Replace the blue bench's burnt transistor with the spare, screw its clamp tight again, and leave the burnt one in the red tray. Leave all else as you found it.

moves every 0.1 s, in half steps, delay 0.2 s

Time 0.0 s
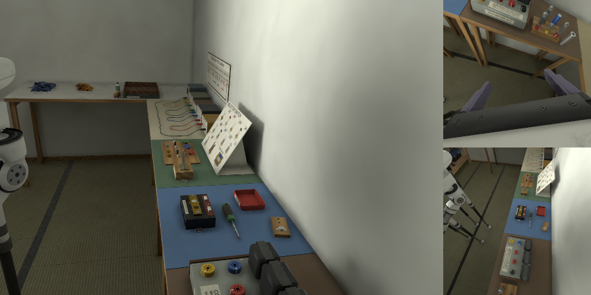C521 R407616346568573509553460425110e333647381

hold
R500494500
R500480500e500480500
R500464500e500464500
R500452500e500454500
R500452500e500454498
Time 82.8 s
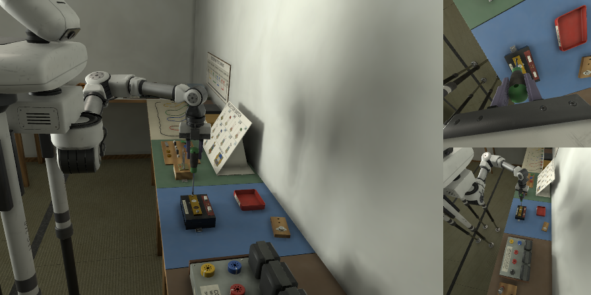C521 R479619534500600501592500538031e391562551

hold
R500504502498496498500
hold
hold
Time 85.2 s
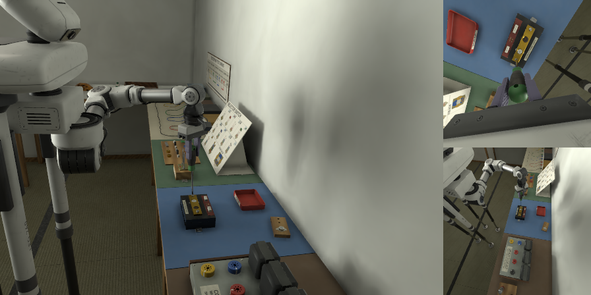C521 R477618535500600500418500442031e391576555

R502498504502612500500e500506502
R504500504500612500500e500496500
R504500504500612500500
R504500500502614500500e502496500
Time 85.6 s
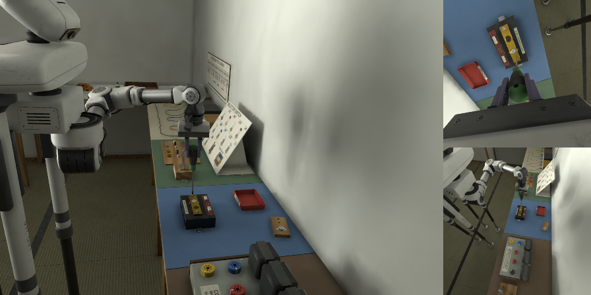C521 R478618536500600500402500521031e392575555

R502500500502614498500e498492498
R504500498502606500500
R504504496502566500500
R502510500500518500500
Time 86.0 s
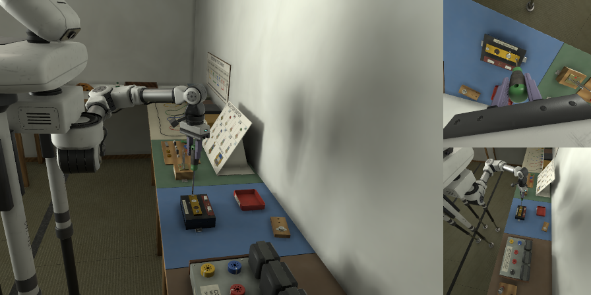C521 R478618536500600500440500580031e393576555

R496506504498458500500
R494504502498412500500
R496504498500392502500e488464492
R496504496500388502500
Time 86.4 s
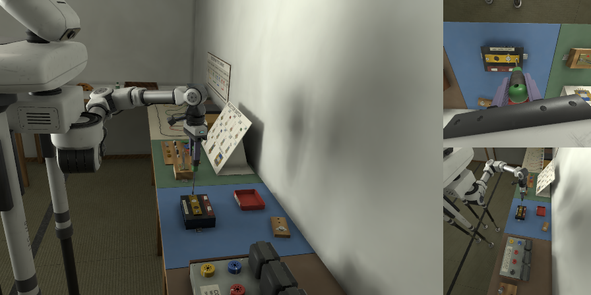C521 R478619536501600499438501579031e392575555

R496504498498386502500
R496504500496386502500e492474492
R496504498496386502500
R498504494498386502500
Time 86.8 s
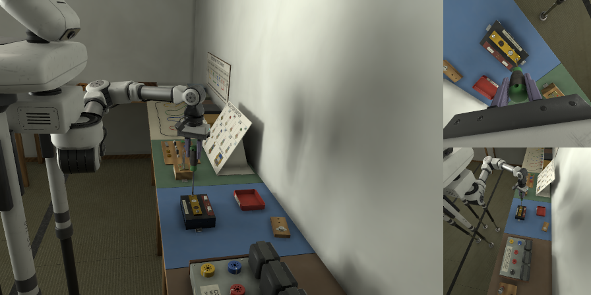C521 R478619536501600501400501509031e390568553

R498504494498386502500
R496504496496386500500e498492496
R498504496496386500500e498504502
R500504494496386500500e504516506
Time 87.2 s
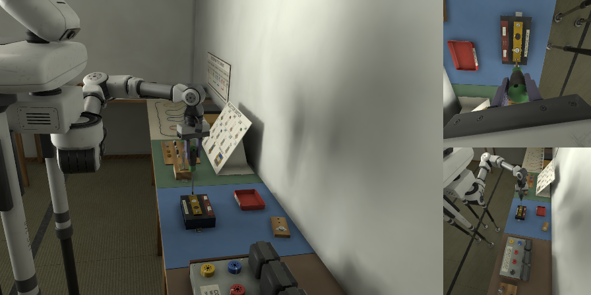C521 R477619535500600501433501426031e389561551

R504502496496386502500
R502502494496386500500e504502500
R502502496496386500500e502504502
R504502494498388500500e502512506
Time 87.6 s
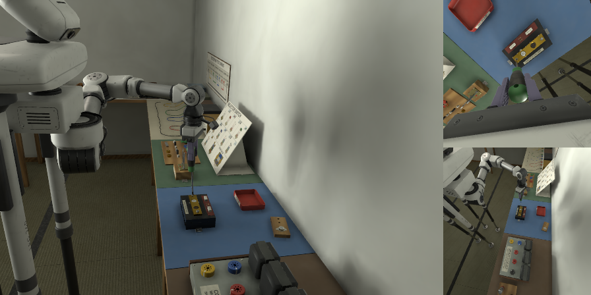C521 R477619535500600500500500400031e390561551

R504502498496388500500e504506502
R506502500496388500500e502496498
R506502498498388500500e502502502
R506502500498388500500e502502502
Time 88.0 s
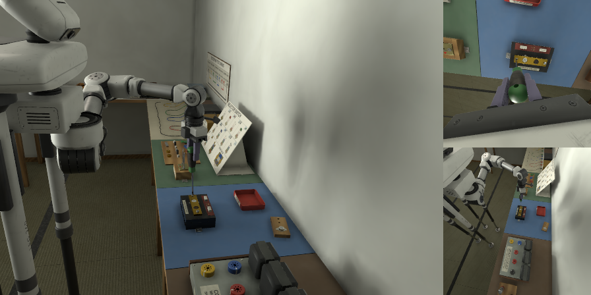C521 R478619534500600500573500432031e390562551

R504502500498388498500e500504502
R502502502498386498500e500512504
R504502502498388500500
R504502502498396500500
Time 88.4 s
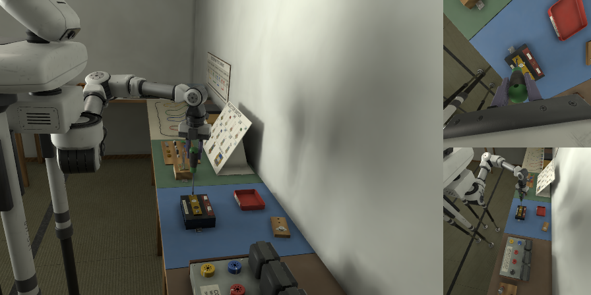C521 R479619534500600500600500508031e391563552

R502502500500434500500e498480492
R502502500500474500500
hold
hold
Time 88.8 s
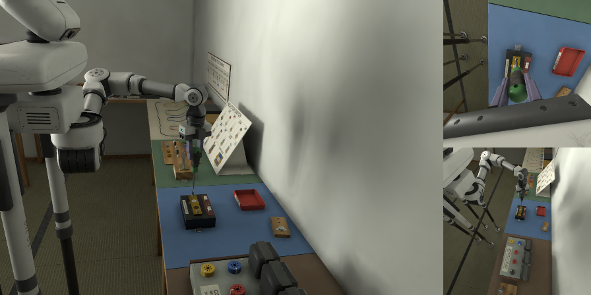C521 R479619535500600500578500563031e391559550

R498486500500502498507e498512504
R502470500e500524510
R510464492504510496500e506512506
R521470479510524492500e514496500
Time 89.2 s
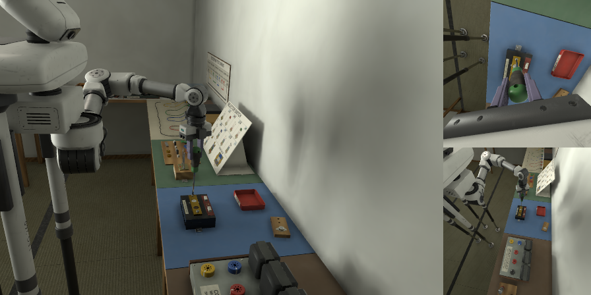C521 R479617535500600500577500563031e391561551

R539484459520544487500e526492501
R554500443529560481500
R564508436535570481500
R568512434538572485500e570512508
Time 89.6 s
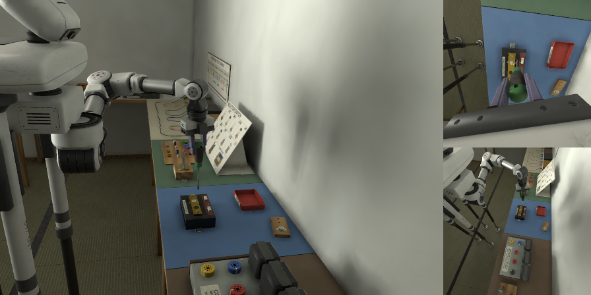C521 R485612529508599509589488543031e397561552

R568516436542570487500e584522506
R570522436546568491500e590502495
R568526438550566493500e602508487
R570532436554562498500e611510483
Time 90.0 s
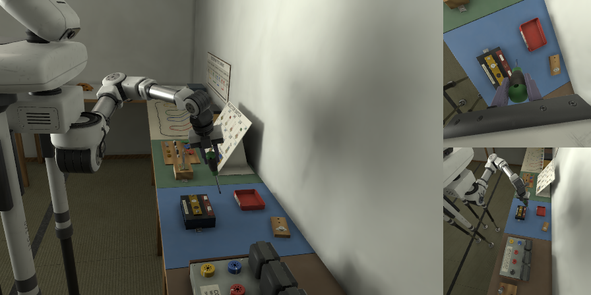C521 R500616516528592528596475487032e414562552

R568548444552556499500e611508471
R561568452550548501500e607528473
R545586467536534503500e589548478
R527598481522520503500
